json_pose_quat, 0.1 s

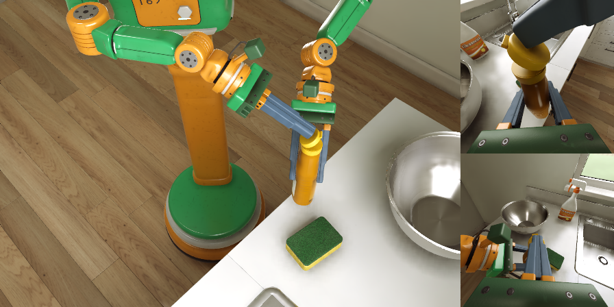R 439 268 241, 36 80 -47, 91 -41 0, 0. L 454 275 122, 80 -12 -59, -16 -99 -1, 39. Camera 935 186 867, -58 -6 -81, -2 100 -6
{"right": {"position": [0.439, 0.268, 0.241], "rotation": [0.278, -0.720, -0.467, -0.431], "gripper": 0.000}, "left": {"position": [0.454, 0.275, 0.122], "rotation": [0.031, 0.889, -0.072, 0.452], "gripper": 0.039}}

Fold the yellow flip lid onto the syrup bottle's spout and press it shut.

{"right": {"position": [0.441, 0.274, 0.236], "rotation": [0.279, -0.719, -0.465, -0.434]}, "left": {"position": [0.454, 0.274, 0.124], "rotation": [0.031, 0.888, -0.073, 0.452], "gripper": 0.034}}
